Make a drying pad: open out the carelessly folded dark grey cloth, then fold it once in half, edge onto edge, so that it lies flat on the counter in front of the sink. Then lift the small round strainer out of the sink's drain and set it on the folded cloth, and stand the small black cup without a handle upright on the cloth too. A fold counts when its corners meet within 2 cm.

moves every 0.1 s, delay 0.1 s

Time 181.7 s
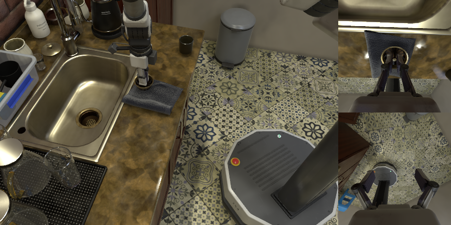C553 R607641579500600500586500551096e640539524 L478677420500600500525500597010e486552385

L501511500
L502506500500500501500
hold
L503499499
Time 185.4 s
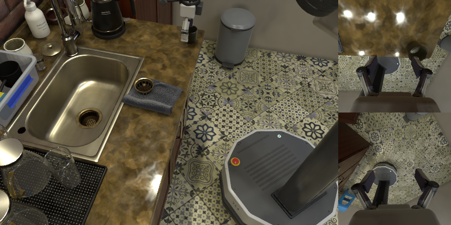C553 R607642579500600500586500551096e640539524 L517668474500600500524500597084e526537455

hold
hold
L505499512
L509500527
L513505538
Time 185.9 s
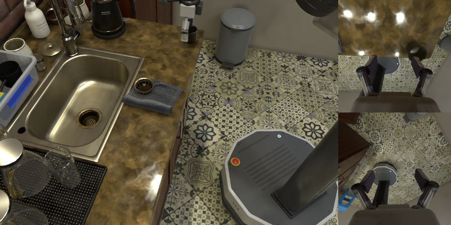C553 R607642579500600500586500551096e640539524 L517668475500600500524500597084e527537456

R502500500 L514511539
L510523527
L505532511
L501535501
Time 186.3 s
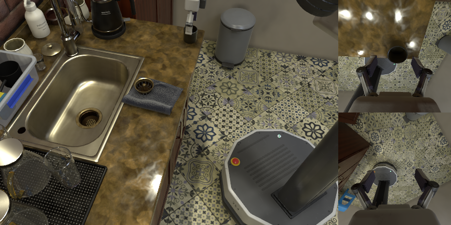C553 R608642579500600500586500551096e640539524 L522673489499600499524501597084e537545465

L499530499501500500460
L500516499501500500460
L501503499501500500460
L501497499501500500460
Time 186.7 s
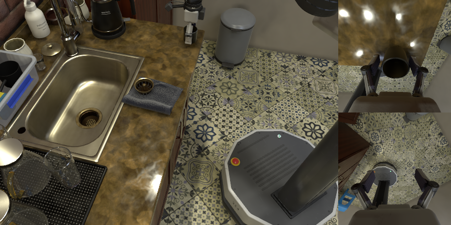C553 R607642579500600500586500551096e640539524 L522685490500600499524501597063e535556467

L500496499501500500490
L500485499500500500490
L500473497500500500490
L497466486
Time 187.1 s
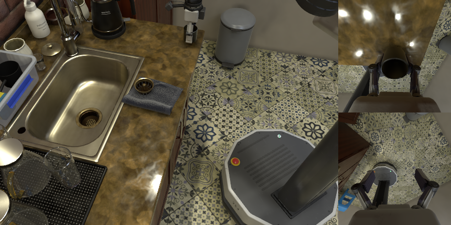C553 R607642579500600500586500551096e640539524 L522683490500600500524500597052e535553467

L492468472
L487479459
L485492452
L486500455
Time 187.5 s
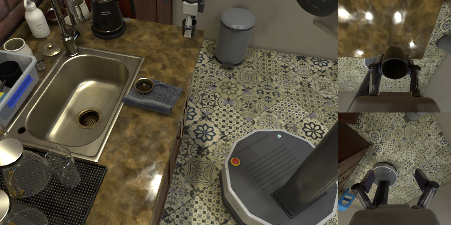C553 R608642579500600500586500551096e640539524 L519671481500600501524499597052e531541460

L489502462
L491502467
L491501465
L491501464
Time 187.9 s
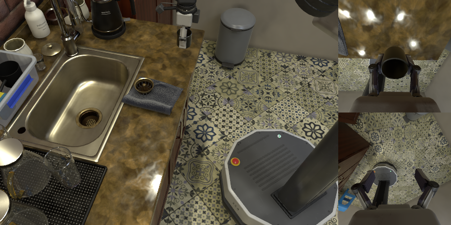C553 R607642579500600500586500551096e640539524 L514671465501600501524499597052e518539450

L491501462
L490502458
L488503452
L487503448
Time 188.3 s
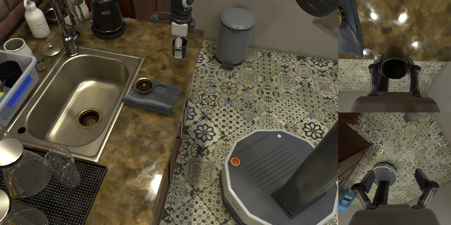C553 R607642579500600500586500551096e640539524 L509672451500600501524499597052e506540436

L485503445
R501499499 L485503444
L484502444
L486502448
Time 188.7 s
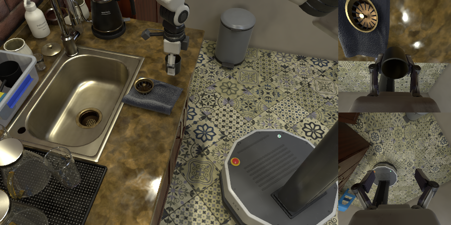C553 R607642579500600500586500551096e640539524 L503673431500600501524498597052e490545405

L488502455
L492501467
hold
hold
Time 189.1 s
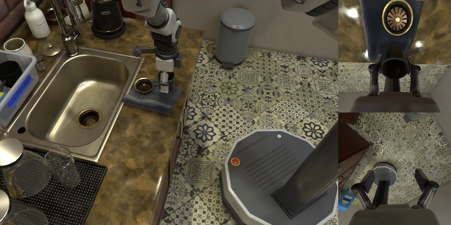C553 R607641579500600500586500551096e640540525 L497674413500600501524499597052e487556367

hold
L501499499
L501500497
L501508497
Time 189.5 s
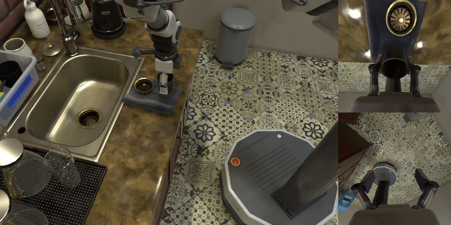C553 R607642579500600500586500551096e640540525 L497674413500600500524500597052e487557366

L501516498
L501521500
L502520501
L502512500
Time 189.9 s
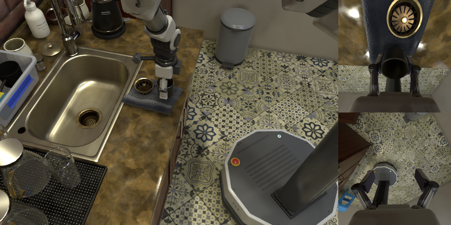C553 R607641579500600500586500551096e640540525 L497680412500600500524500597052e486556376

hold
hold
hold
hold
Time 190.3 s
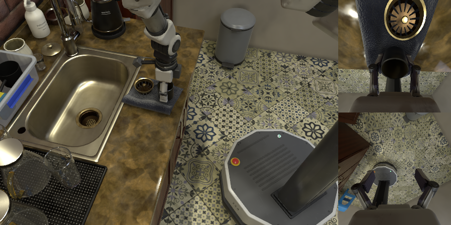C553 R607642579500600500586500551096e640539525 L497684412500600500524500597052e485557382

L501499500
L501499500500500500522
L501498499
L501496499
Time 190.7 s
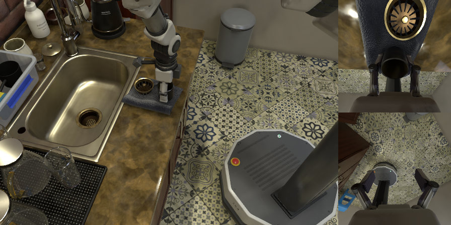C553 R607642579500600500586500551096e640540525 L497684412500600500524500597053e485557382

hold
L501496499
L501486500
L501472500
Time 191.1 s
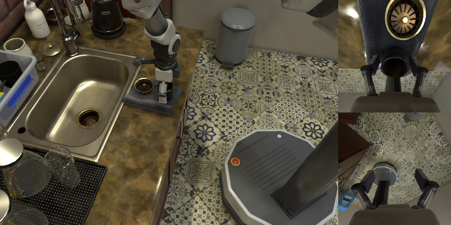C553 R607642579500600500586500551096e640540525 L497683412500600500524500597074e485557380

L502459504
L503452509
L504453521
L505459531
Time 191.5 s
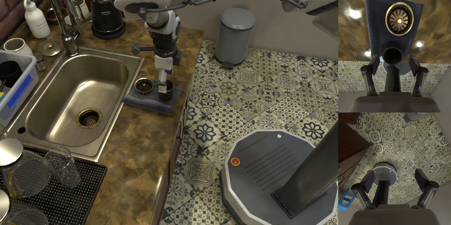C553 R607641579500600500586500551096e640540525 L497669414500600500524499597074e489558360

L504468533
L504476528
R502499499 L503486514
hold
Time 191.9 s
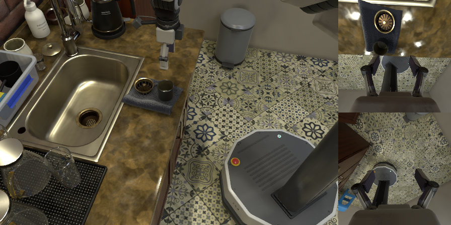C553 R607642580500600499586500551096e640540525 L498655426500600499524501597074e490540377

R501497496
hold
hold
L501499501
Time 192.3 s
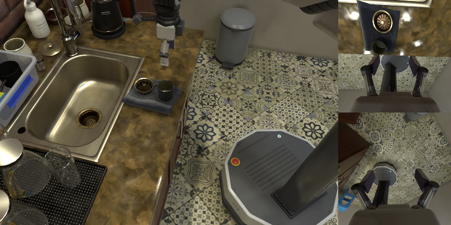C553 R607641578500600500586500551096e640539524 L498654427500600500524500597074e490539377

hold
hold
hold
hold
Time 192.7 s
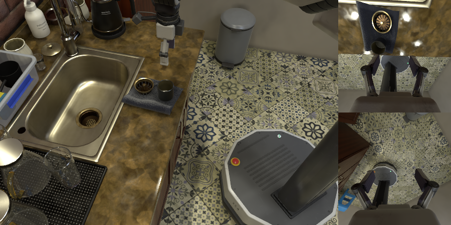C553 R607642579500600500586500551096e640540525 L498654427500600500524500597074e490539378

hold
L502499500
hold
hold
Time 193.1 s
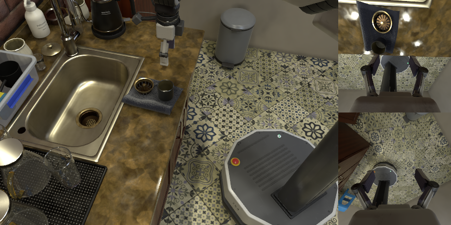C553 R607642579500600500586500551096e640540525 L498654427500600500524500597074e490539378

hold
hold
hold
hold
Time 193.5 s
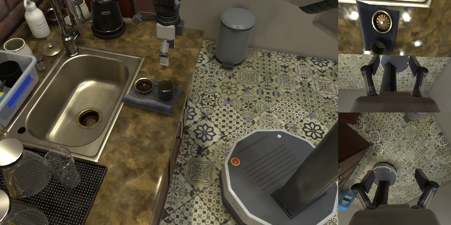C553 R607642579500600500586500551096e640540525 L498654427500600500524500597074e490539378

hold
hold
hold
hold
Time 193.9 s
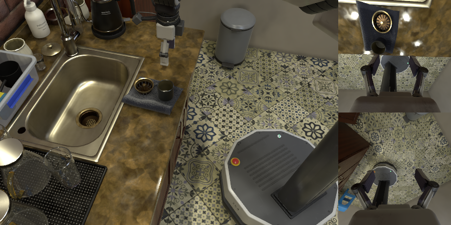C553 R607642579500600500586500551096e640540525 L498654427500600500524500597074e490539378

done
